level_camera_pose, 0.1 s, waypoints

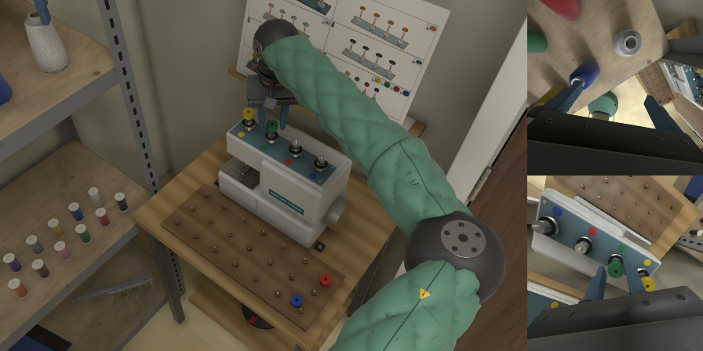R 34 741 744, 0 100 0, -100 0 -9, 33. L -413 455 696, 0 100 0, 100 0 7, 110. Camera 1715, 2 78 63, 100 -2 0
R509685436500600500400500491033 L397614424500600500600500507110

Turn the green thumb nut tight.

R508685436500600500404499472033
